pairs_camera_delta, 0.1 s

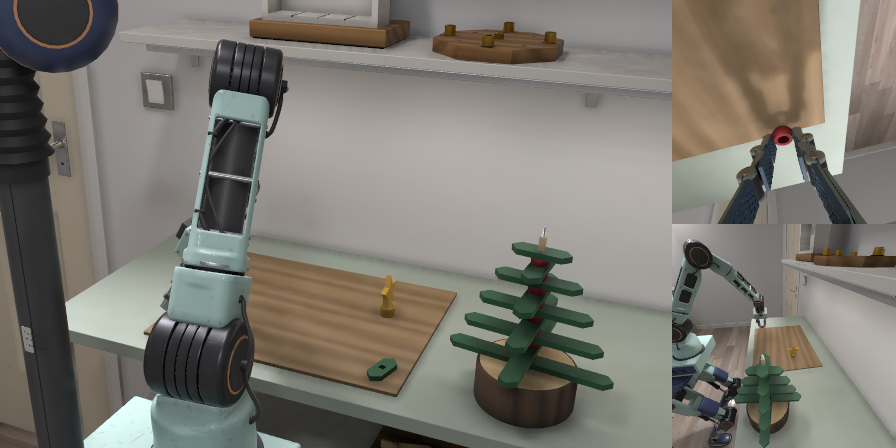R -306 141 1473, -47 73 50, -38 34 -86, 25. Base. Camera 746, 2 -93 -38

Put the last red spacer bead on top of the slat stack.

position x=+29 y=-37 z=-14 rotation rx=+0.0 ry=+1.3 rz=+0.5 grip=-10
